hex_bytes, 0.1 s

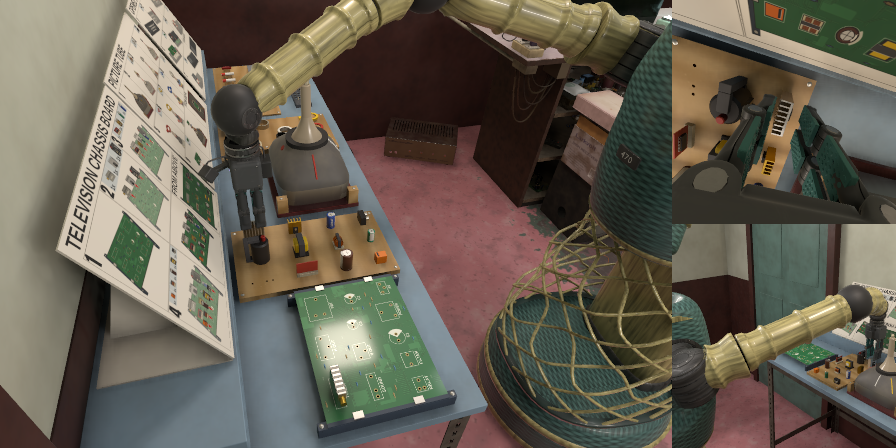R -163 591 713, 0 100 0, -26 0 97, 29. Camera 658, 1 65 76, 100 -2 0

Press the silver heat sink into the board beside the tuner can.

800802856800800800BCF
